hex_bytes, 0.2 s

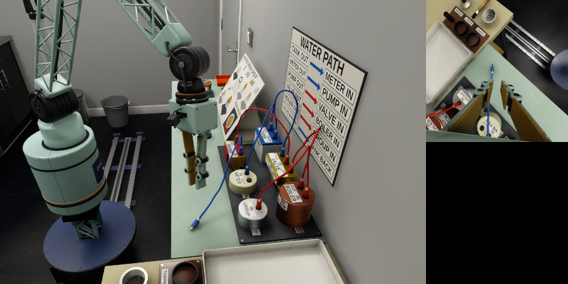R -50 572 670, 3 98 -22, -66 18 73, 24. Camera 701, 0 55 84, 100 0 0

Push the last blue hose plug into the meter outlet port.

8CC7428E57A39A3740DD8
